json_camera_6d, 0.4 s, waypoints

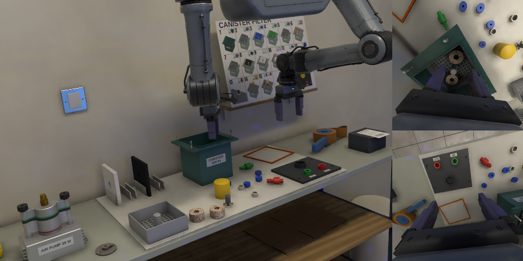R 367 -61 1614, 9 96 27, -85 22 -48, 94. L 70 13 1629, 9 96 28, -22 29 -93, 55. Base. Camera 651, -9 -96 -27
{"right": {"position": [0.367, -0.061, 1.614], "rotation": [0.515, 0.186, -0.837, -0.852, 0.219, -0.476], "gripper": 0.094}, "left": {"position": [0.070, 0.013, 1.629], "rotation": [0.970, -0.024, -0.241, -0.224, 0.293, -0.930], "gripper": 0.055}, "base": [0.000, 0.000, 0.000]}

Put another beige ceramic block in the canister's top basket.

{"right": {"position": [0.367, -0.061, 1.614], "rotation": [0.515, 0.187, -0.837, -0.852, 0.219, -0.475], "gripper": 0.094}, "left": {"position": [0.071, 0.040, 1.529], "rotation": [0.972, -0.002, -0.235, -0.223, 0.310, -0.924], "gripper": 0.064}, "base": [0.000, 0.000, 0.000]}
